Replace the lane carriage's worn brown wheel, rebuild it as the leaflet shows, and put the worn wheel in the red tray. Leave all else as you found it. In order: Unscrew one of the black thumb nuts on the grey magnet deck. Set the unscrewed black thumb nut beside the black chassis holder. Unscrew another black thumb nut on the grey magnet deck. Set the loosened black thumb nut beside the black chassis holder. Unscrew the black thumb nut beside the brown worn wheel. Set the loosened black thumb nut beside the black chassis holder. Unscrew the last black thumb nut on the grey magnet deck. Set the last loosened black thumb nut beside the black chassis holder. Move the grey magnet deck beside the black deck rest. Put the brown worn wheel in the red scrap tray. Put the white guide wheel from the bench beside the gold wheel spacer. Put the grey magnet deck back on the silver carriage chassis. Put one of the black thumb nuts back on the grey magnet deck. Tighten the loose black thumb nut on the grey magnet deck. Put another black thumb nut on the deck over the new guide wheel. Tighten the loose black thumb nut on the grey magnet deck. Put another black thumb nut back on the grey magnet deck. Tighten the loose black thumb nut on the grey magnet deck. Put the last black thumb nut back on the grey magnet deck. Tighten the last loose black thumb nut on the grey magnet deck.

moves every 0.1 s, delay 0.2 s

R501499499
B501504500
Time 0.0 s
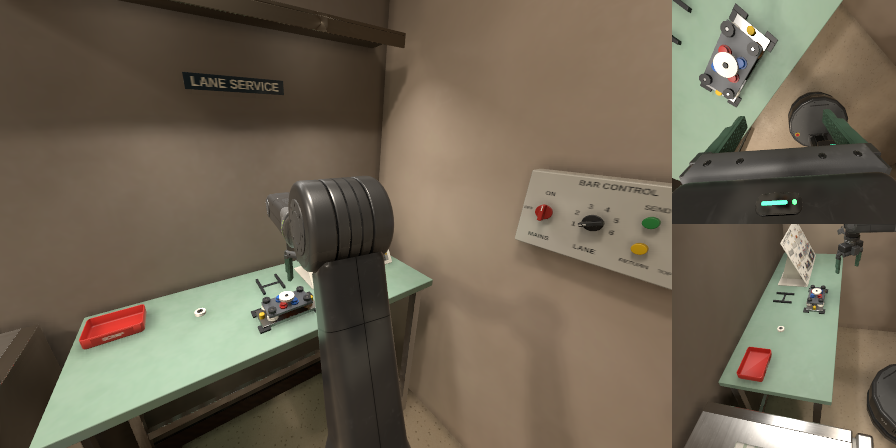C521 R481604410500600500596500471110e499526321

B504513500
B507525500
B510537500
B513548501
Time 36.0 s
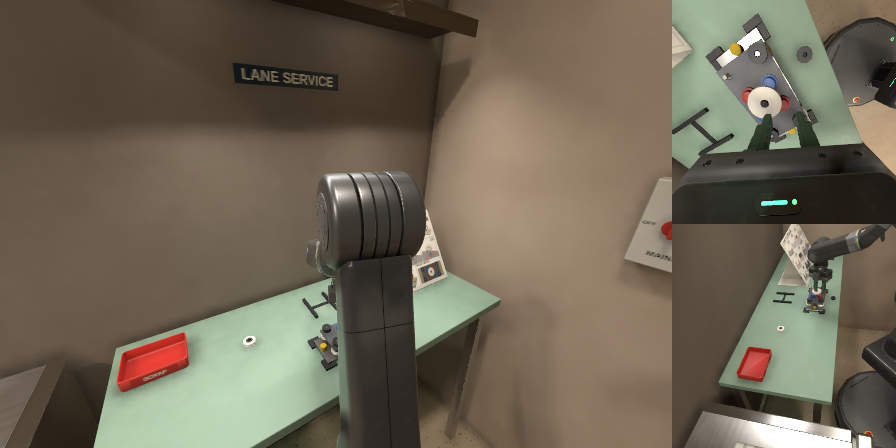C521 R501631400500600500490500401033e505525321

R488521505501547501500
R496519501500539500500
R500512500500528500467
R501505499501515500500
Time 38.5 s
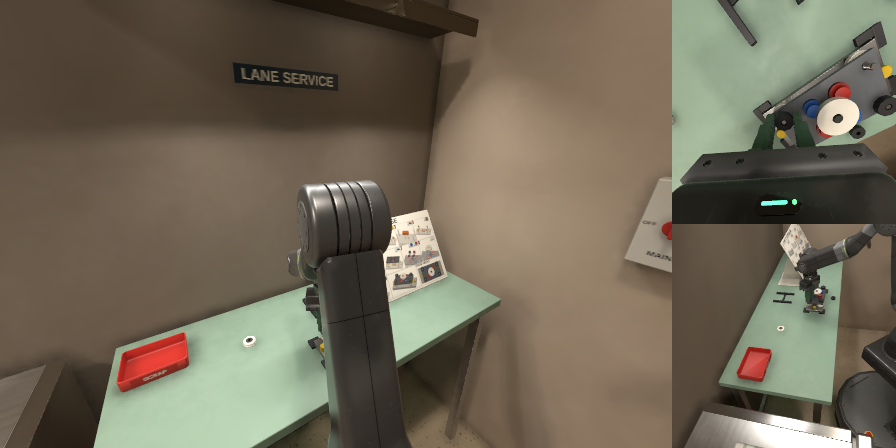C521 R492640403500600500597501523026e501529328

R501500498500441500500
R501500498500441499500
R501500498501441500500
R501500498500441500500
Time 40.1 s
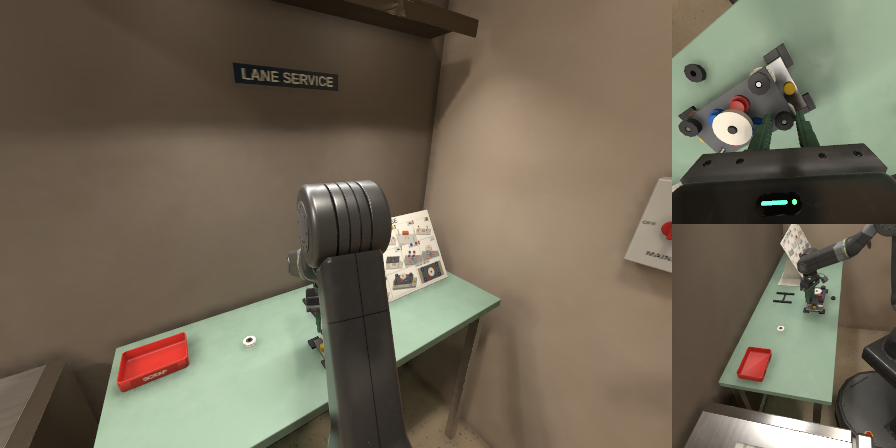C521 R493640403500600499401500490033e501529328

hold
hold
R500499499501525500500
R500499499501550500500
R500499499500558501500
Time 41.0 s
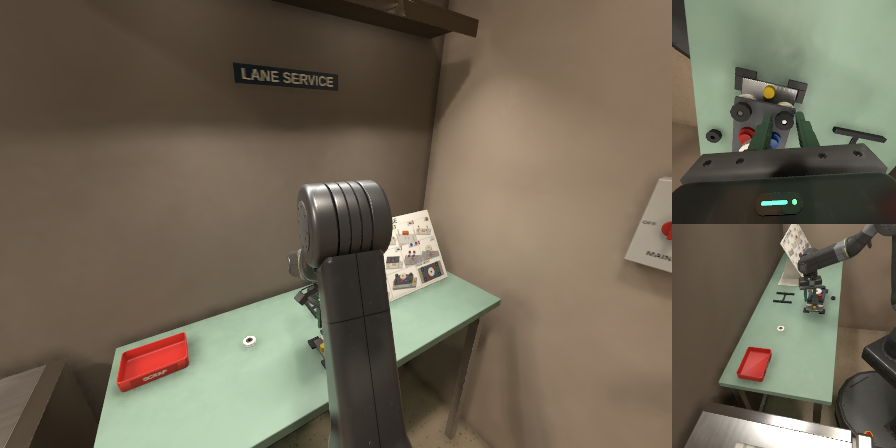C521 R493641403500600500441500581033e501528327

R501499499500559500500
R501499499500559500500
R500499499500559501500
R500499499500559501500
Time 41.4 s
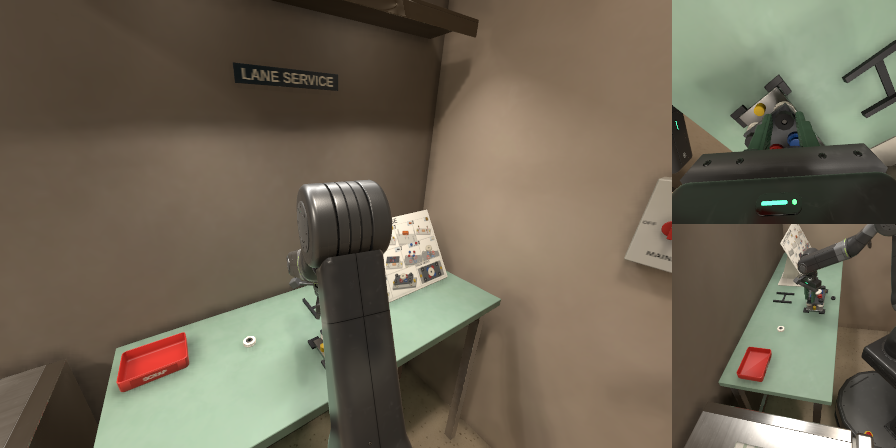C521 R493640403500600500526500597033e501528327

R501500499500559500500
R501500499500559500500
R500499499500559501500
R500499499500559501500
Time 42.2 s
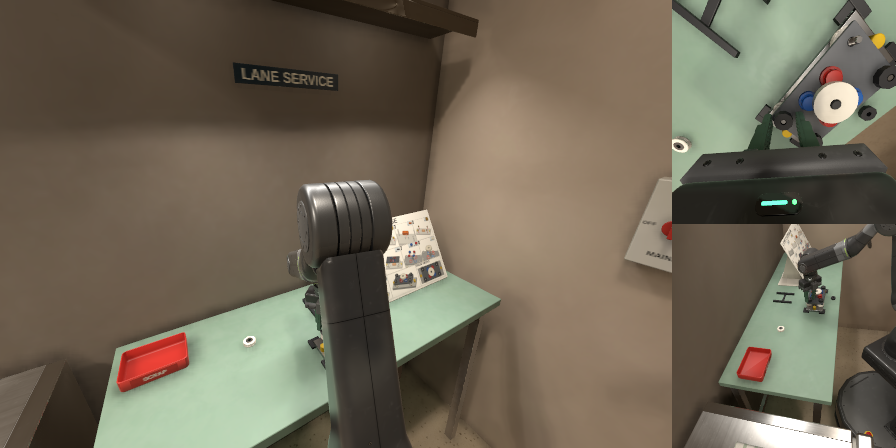C521 R493640403500600500589500453033e501528328

R501500499500559500500
R500499499500559500500
R500499499500559501500
R501499499500559501500
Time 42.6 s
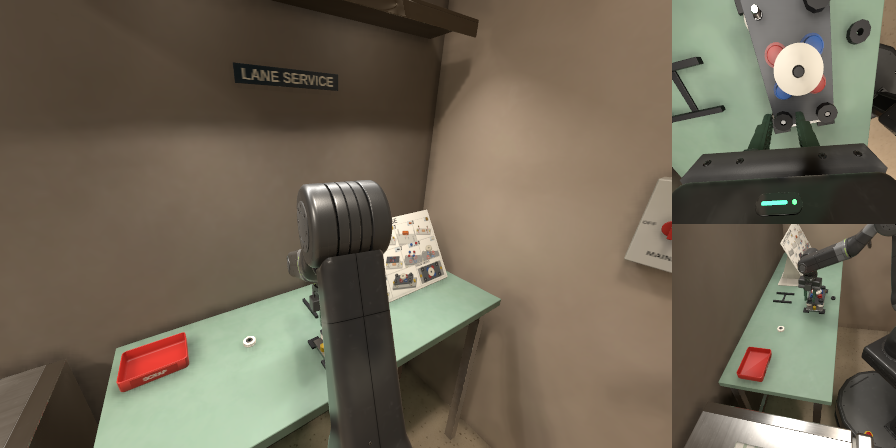C521 R493640403500600500519500402033e501528328

R501499499500559500467
R500499499500559500500
R500500499500555500500
R501500499500534500500
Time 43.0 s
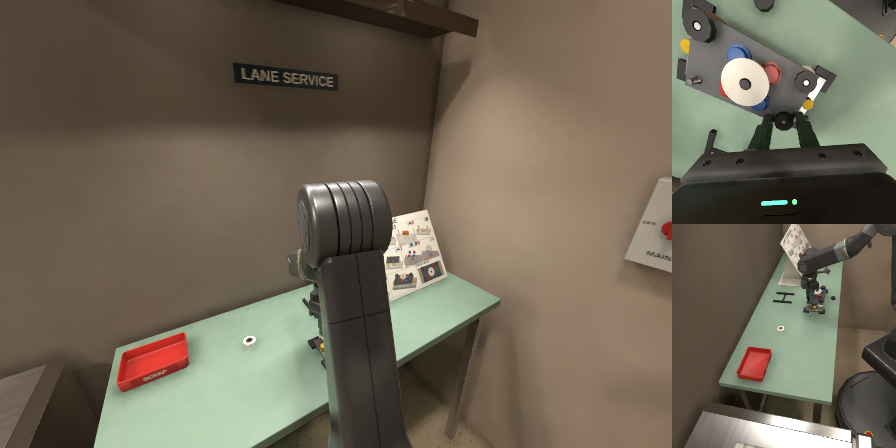C521 R492640403500600500435500424033e501528327

R501499499500507500500
R500499499500476500500
R500499499500453500500
R500499499500443500500
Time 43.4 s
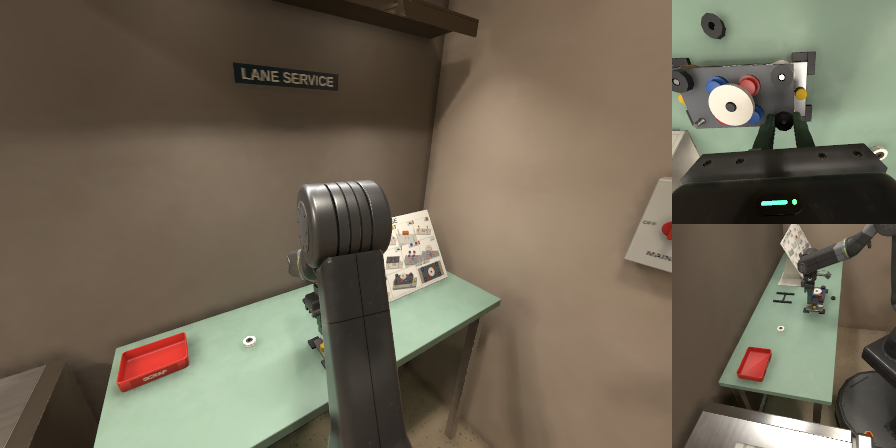C521 R493641403500600500425500434025e501528328

R500499499500441500500
R500499499500441500500
R500499499501441500500
R500499499501441500500
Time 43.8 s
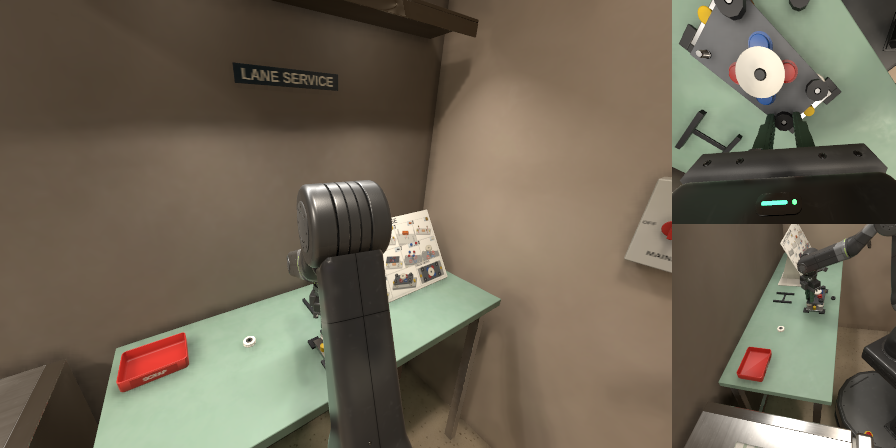C521 R493640403500600500503500400025e500528328

R500499499500441500500
R500499498500441500500
R500499498500441500500
R500499498500442500500
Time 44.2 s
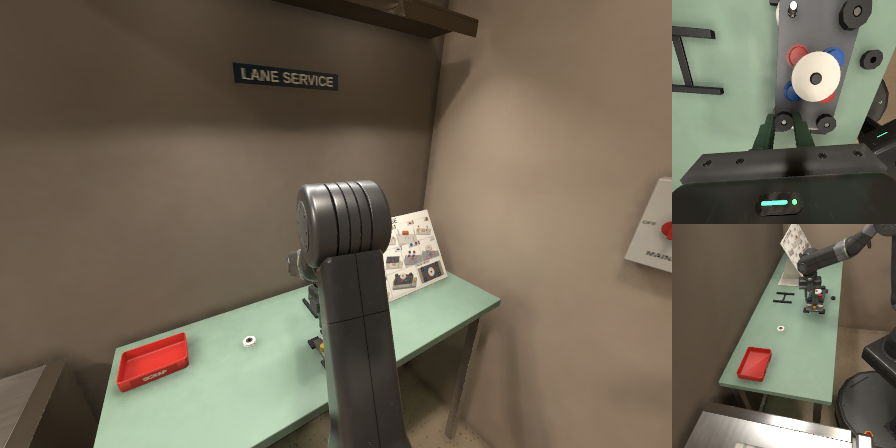C521 R493640403500600500580500440025e501528327

R500499498500442500500
R501499498500441500500
R501499498500441500500
R501499498500441500500
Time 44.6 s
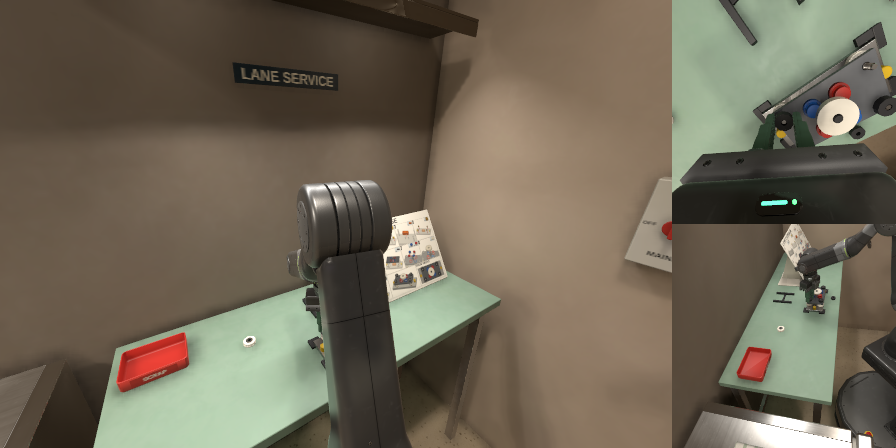C521 R492640403500600500597500524025e501528327

R501499498500441500500
R501499498500441500500
R501499498501441500500
R501499498501442500500
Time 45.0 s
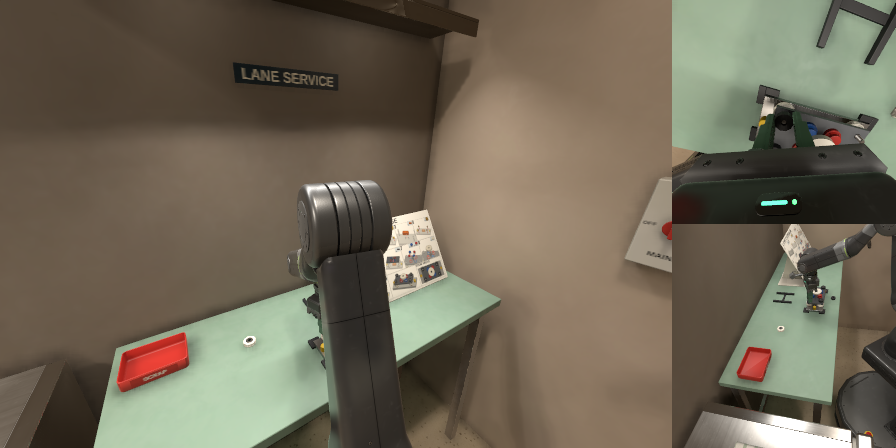C521 R492640403499600500542500591025e501528327

R501499499500442499500
R501499499501441499500
R501499499501441500500
R501499499500441500500
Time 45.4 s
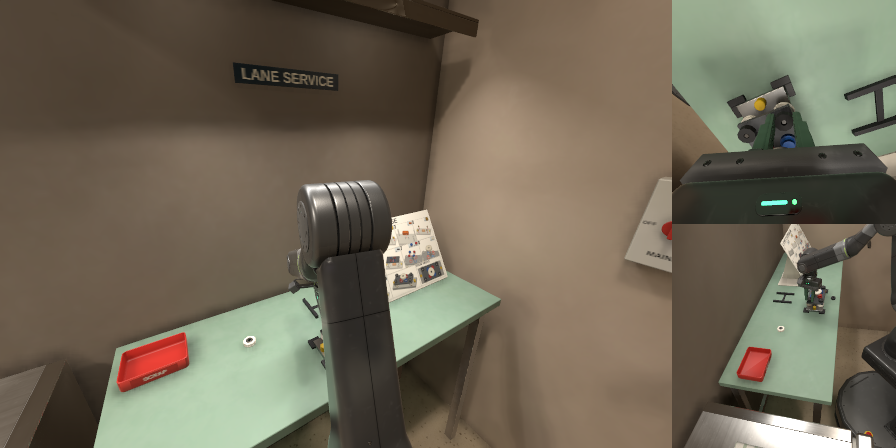C521 R492640403500600500456500590025e501528327

R501499499500441500500
R501499499501441500500
R501499499501445500510
R501499499500465500508
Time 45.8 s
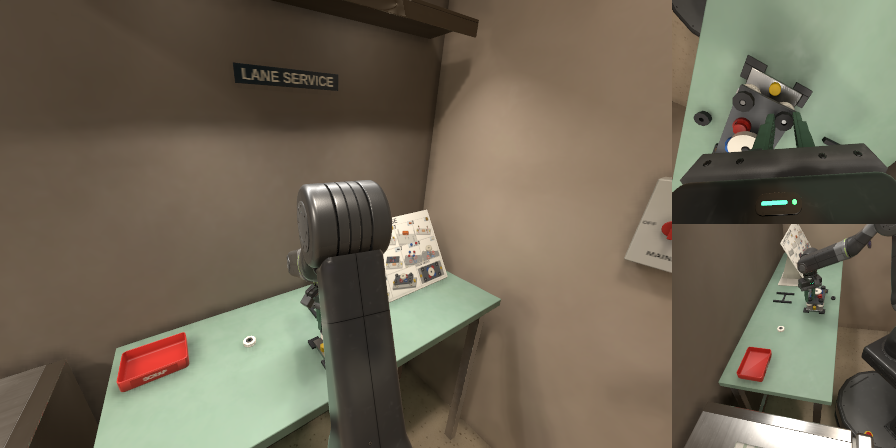C521 R493640403500600500402500522025e501528327

R501499499500487500500
R501499499500497500500
hold
hold
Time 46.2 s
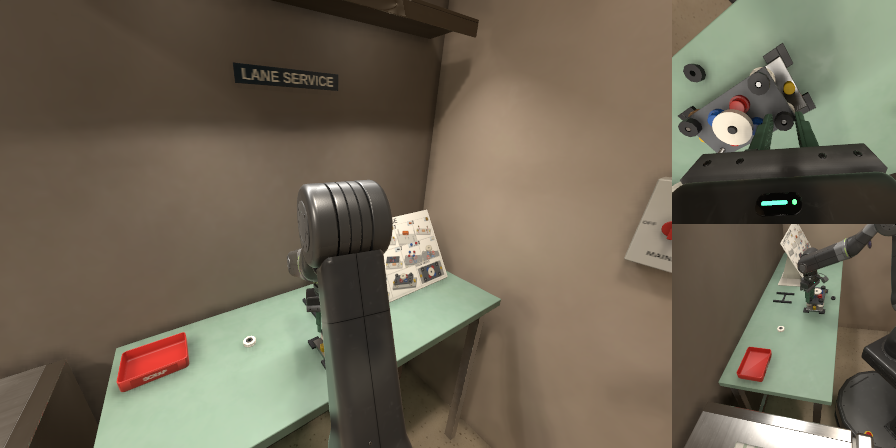C521 R493640403500600500401500490033e501528327

R500499499
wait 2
R501499499500525500500
R501499499500550500500
R500499499500558500500
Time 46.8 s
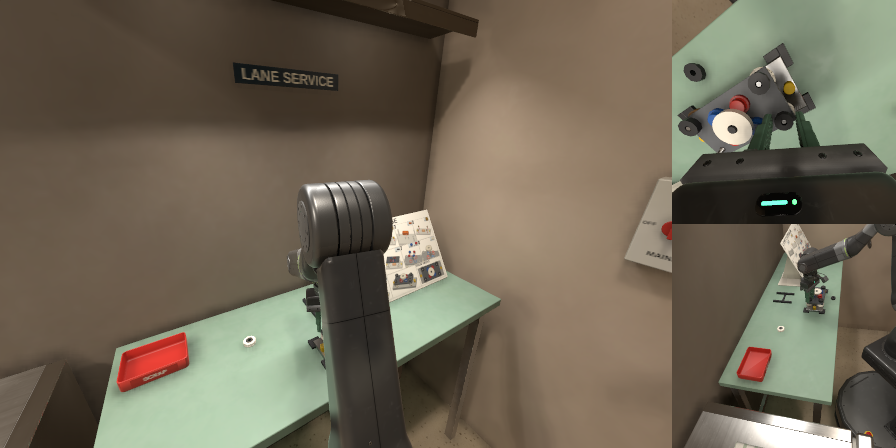C521 R493640403500600500400500505033e501528327

R500500499500559500500
R501500499500559500500
R501499499500559500500
R500499499500559500500
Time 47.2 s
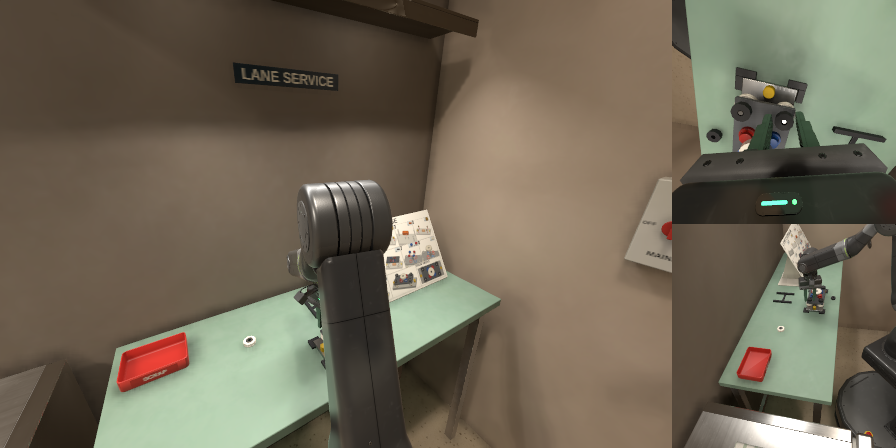C521 R493640403500600500441500581033e501528327

R500499499500559500500
R500499499500559500500
R501499499500559500500
R501499499500559500500
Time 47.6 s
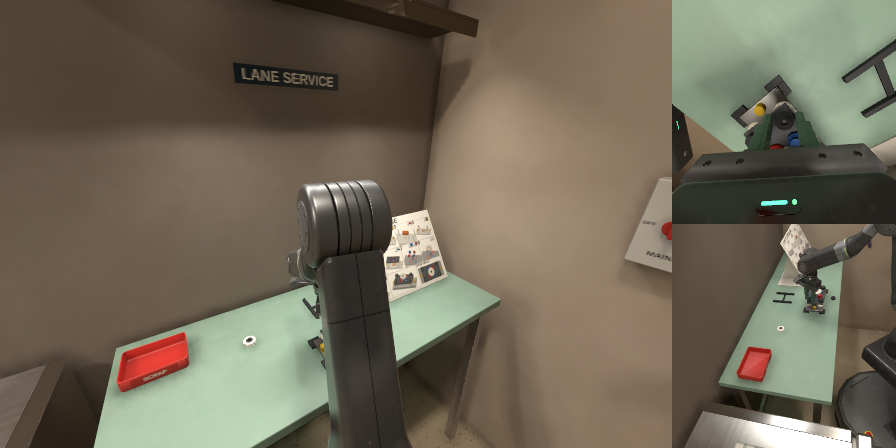C521 R493640403500600500526500597033e501528327

R501500499500559501500
R500500499500559501500
R500499499500559500500
R500499499500559500500
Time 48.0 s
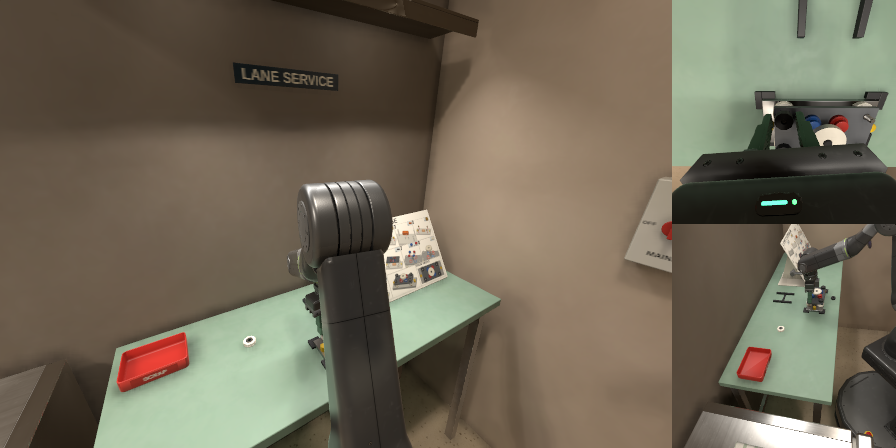C521 R493640403500600500592500540033e501528327

R501499499500559500500
R501499499500559500500
R500499500500559500500
R500500499500559501500
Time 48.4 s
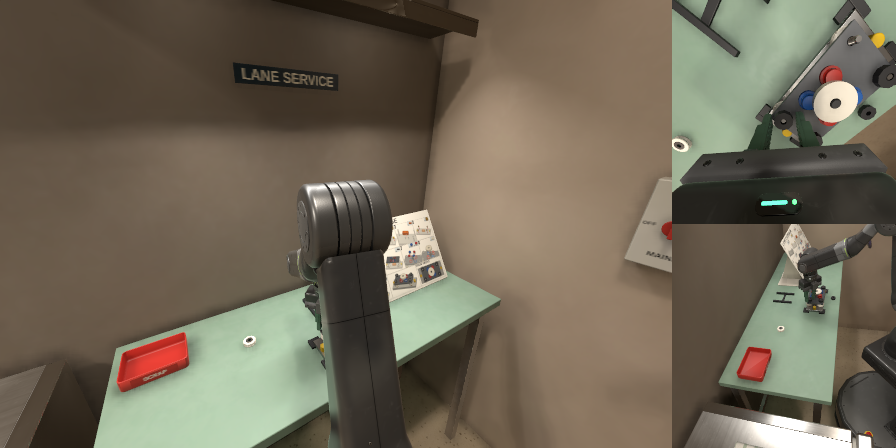C521 R493640403500600500588500453033e501528327

R501500499500559501500
R501499499500559500500
R500499499500559500500
R500499499500559500500
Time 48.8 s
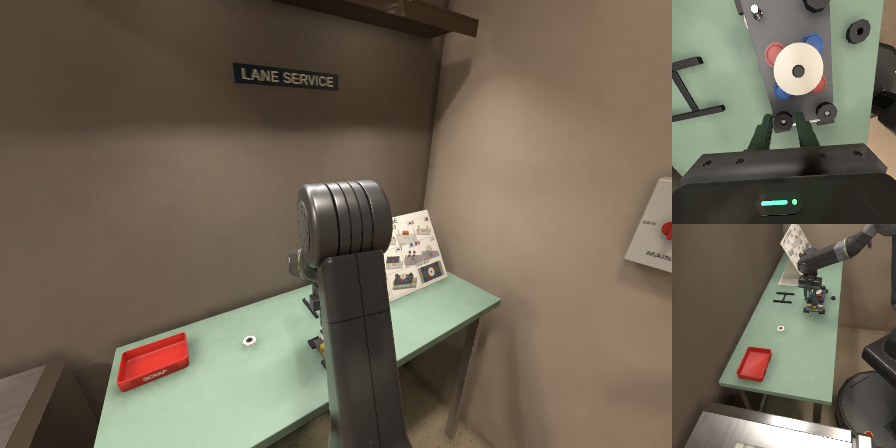C521 R493640403500600500519500402033e501528328

R501499499500559500467
R501499499500559500500
R501499499501555500500
R500499499501533500500
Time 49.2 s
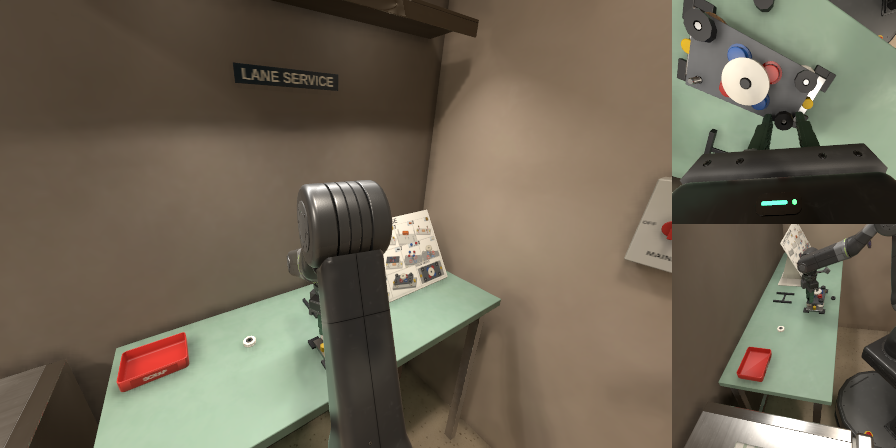C521 R493640403500600500435500424033e501528328

R500499499500507500500
R500499499500477500500
R500499499500453500500
R500499499500442500500
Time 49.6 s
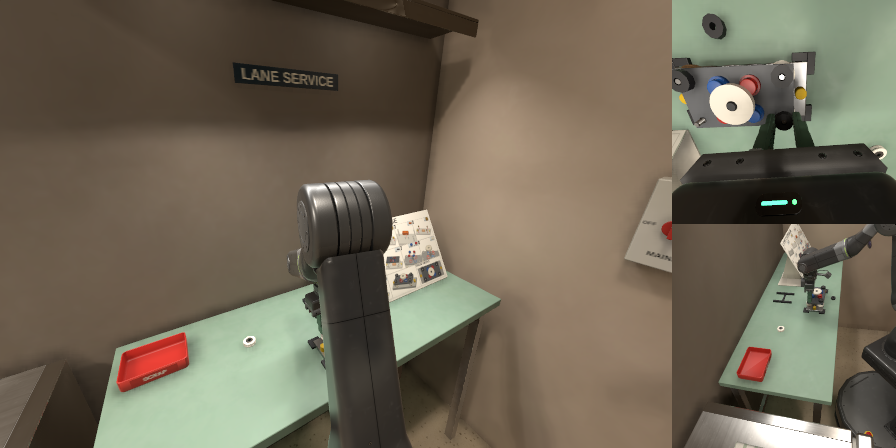C521 R493640403500600500425500434024e501528327

R500499499500441500500
R500499499500441500500
R500499499500441500500
R500499499500441500500
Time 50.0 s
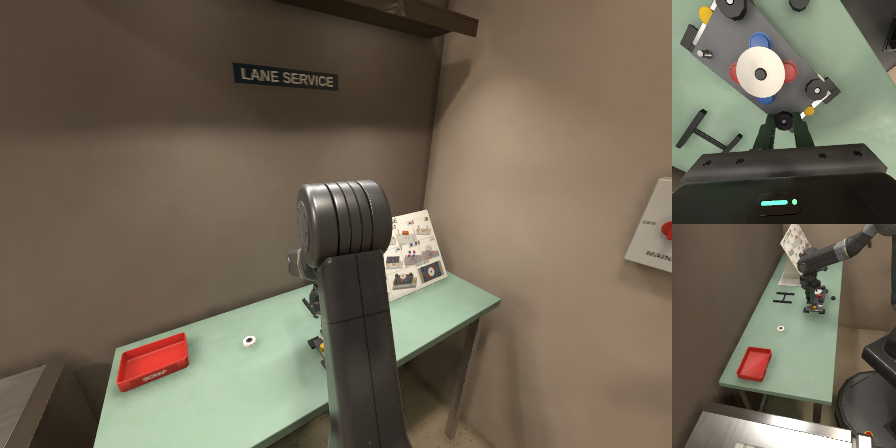C521 R493640403500600500503500400024e501528327

R500499499501442500500
R500499498501442500500
R500499498500441500500
R500499498500441500500
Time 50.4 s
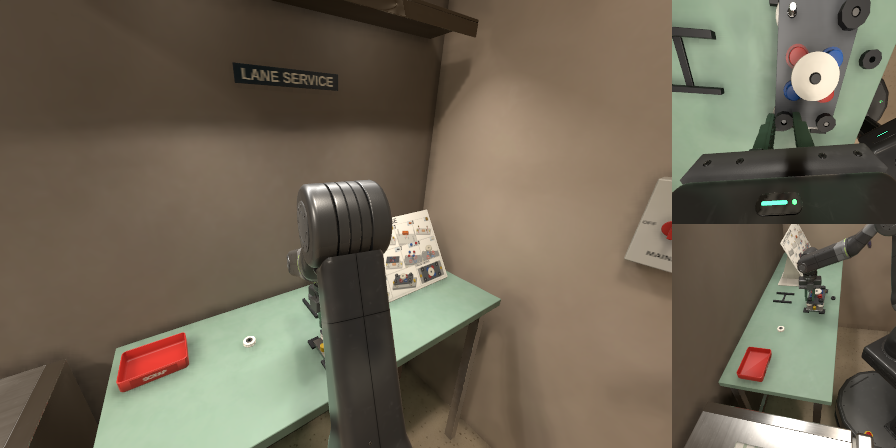C521 R493640403500600500580500439024e501528327

R500499498500441500500
R501499498500441500500
R501499498500441500500
R501499498501441500500
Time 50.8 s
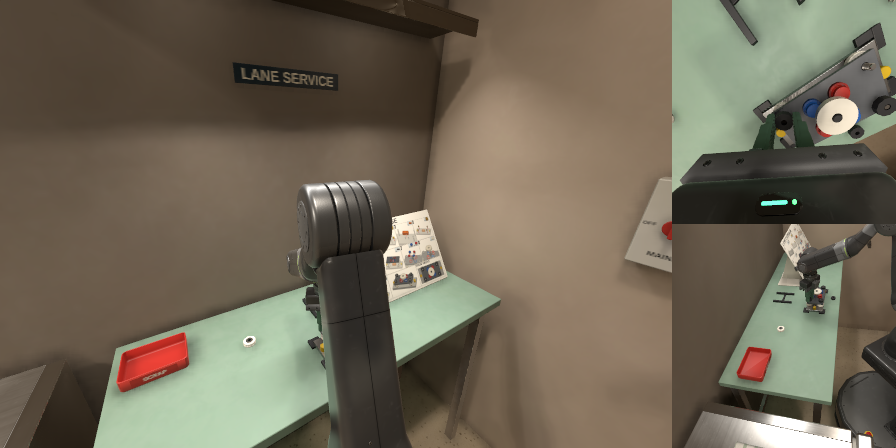C521 R492640403500600500597500524024e501528327

R501499498501441500500
R501499498500442500500
R501499498500442500500
R501499498500441500500
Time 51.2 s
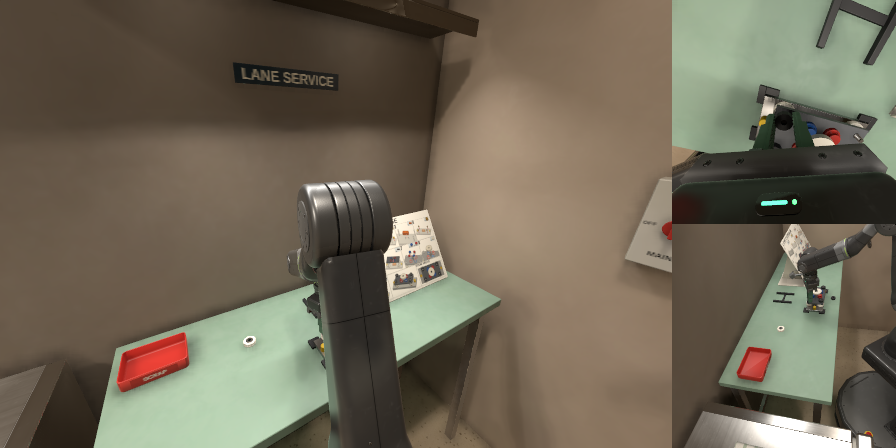C521 R492640403500600500542500591024e501528327

R501499499500441500500
R501499499501441500500
R501499499501441500500
R501499499501441500500
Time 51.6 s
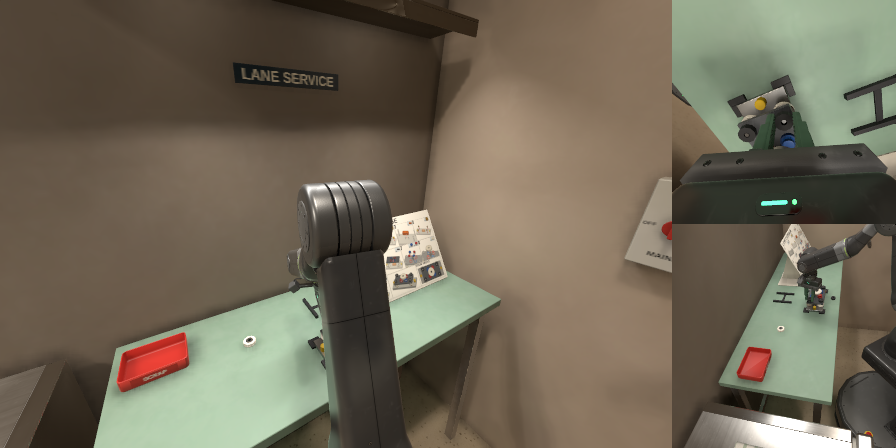C521 R492640403500600500456500590024e501528327

R501499499501441500500
R501499499501441500500
R501499499501445500510
R501499499501465500509
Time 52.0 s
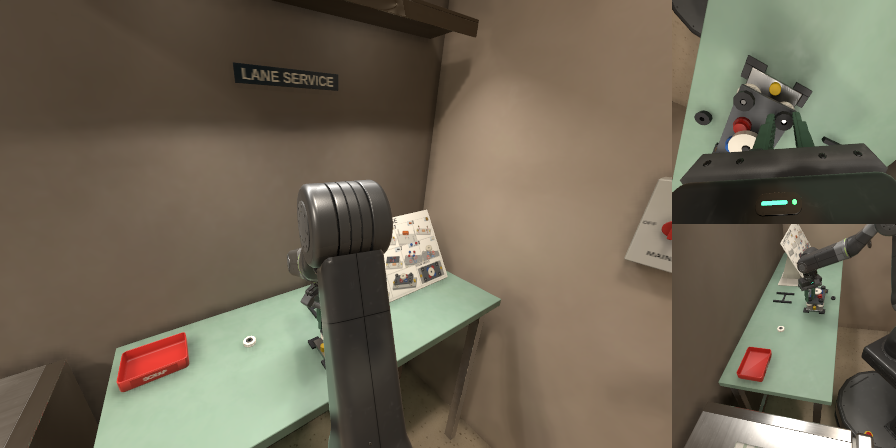C521 R493640403500600500402500522024e501528327

R501499499501487500500
hold
hold
R500500499500500500500
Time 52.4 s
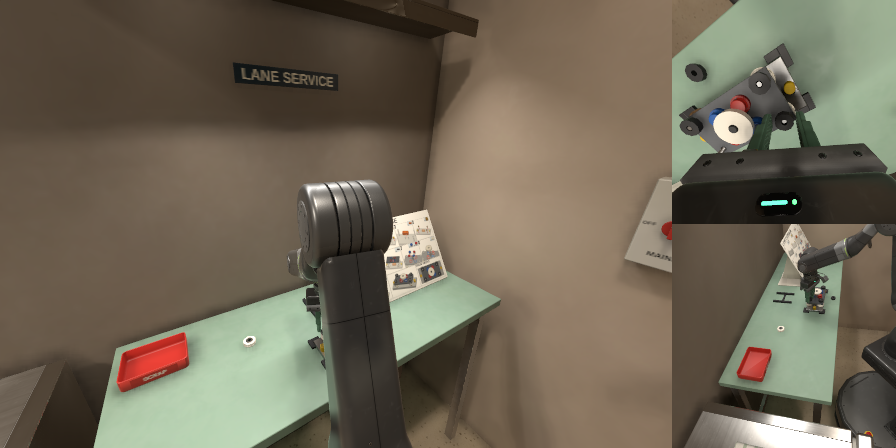C521 R493640403500600500400500490033e501528327

hold
hold
hold
R500499499500525500500
R501499499500550500500
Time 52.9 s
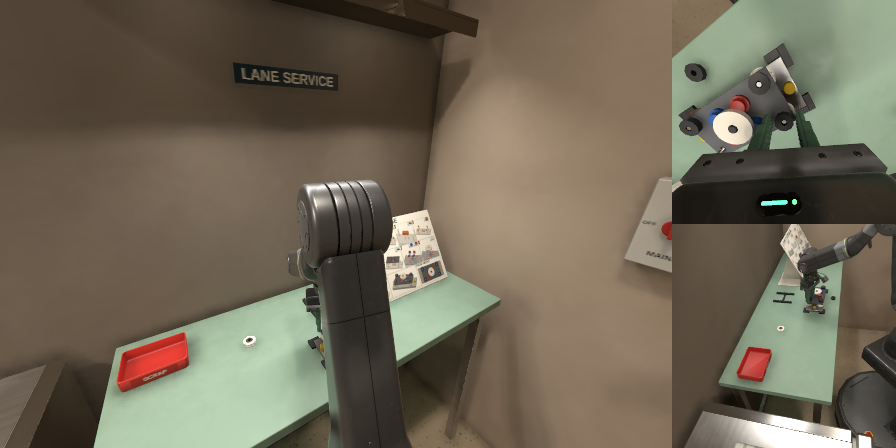C521 R493640403500600500400500490033e501528327

R501499500500558500500
R501499499500559500500
R500499499500559500500
R500499499500559500500
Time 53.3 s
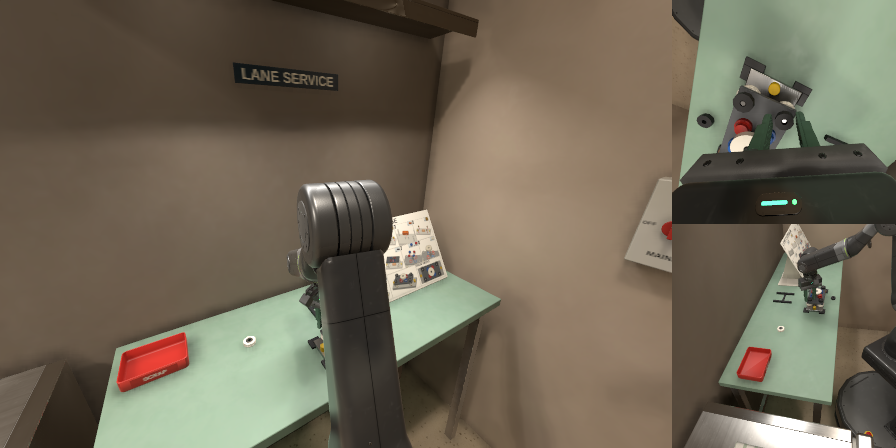C521 R493640403500600500425500566033e501528327

R500499499500559500500
R501500499500559500500
R501500499501559500500
R501499499501559500500
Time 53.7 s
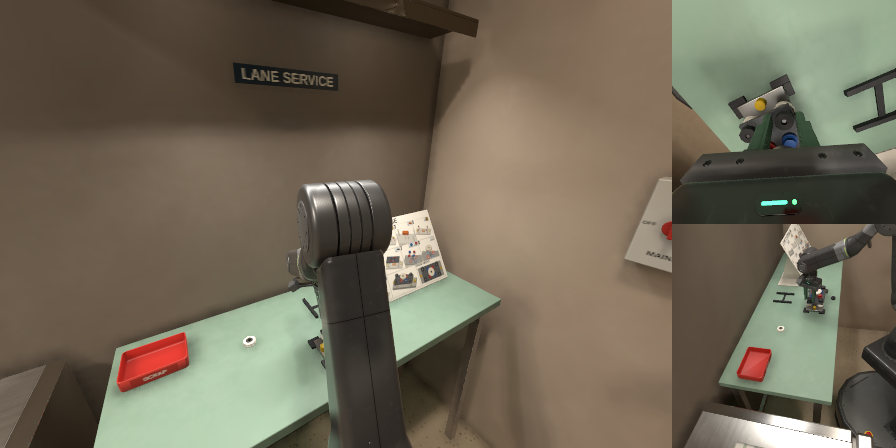C521 R493640403500600500504500600033e501528327

R500499499500559501500
R500499499500559501500
R500499499500559500500
R500499499500559500500
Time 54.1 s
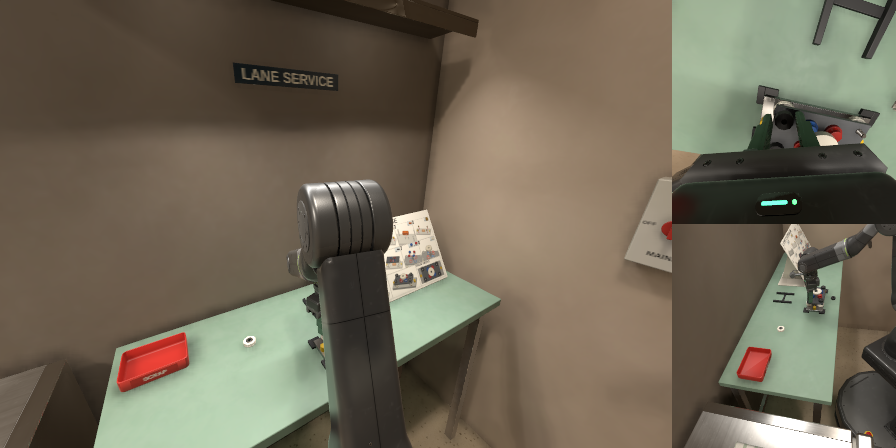C521 R493640403500600500581500559033e501528327

R501500499500559501500
R501500499500559501500
R501499499500559500500
R500499499500559500500
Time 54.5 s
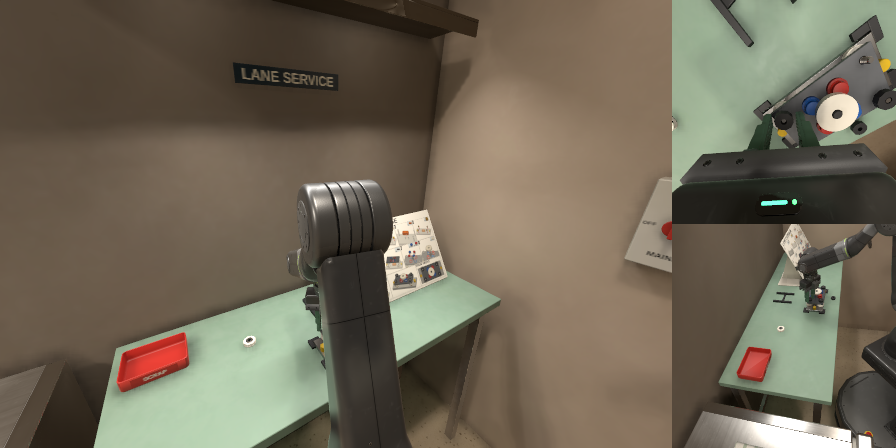C521 R493640403500600500597500474033e501528327

R500499499500559501500
R500499499500559501500
R501499499500559500500
R501499499500559500500
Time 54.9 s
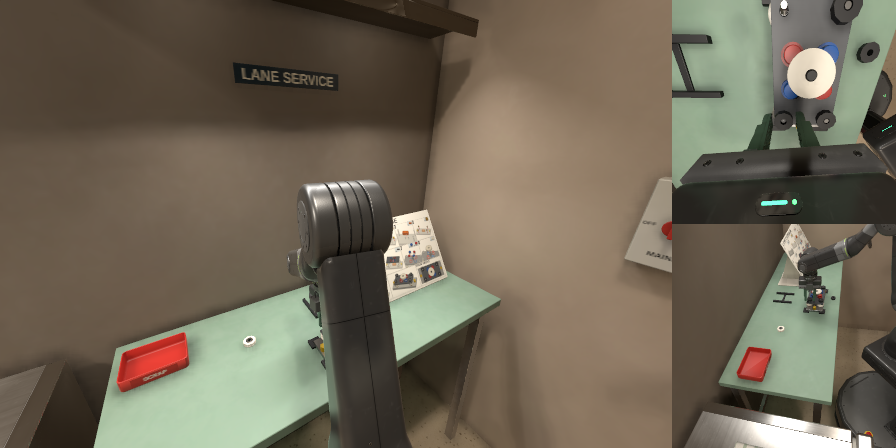C521 R493640403500600500540500408033e501528327

R501500499500559500500
R500499499500559500467
R500499499500559500500
R500499499501555500500
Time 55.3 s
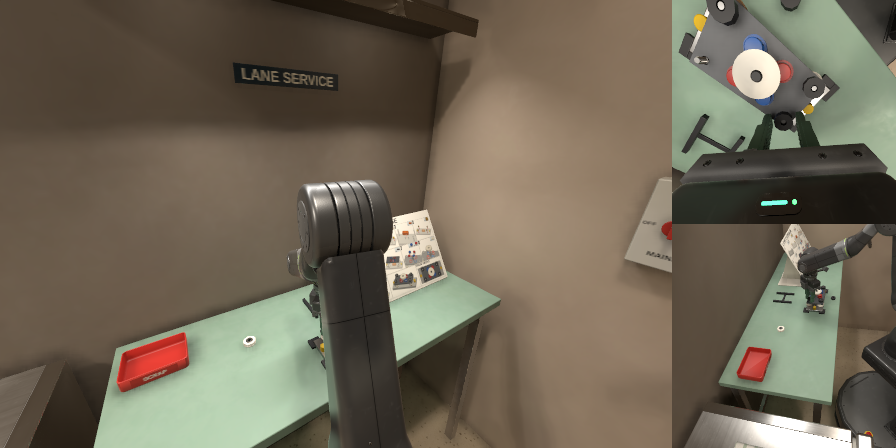C521 R493640403500600500454500411033e501528327

R501500499500533500500
R501500499500507500500
R501500499501477500500
R501499499500452500500
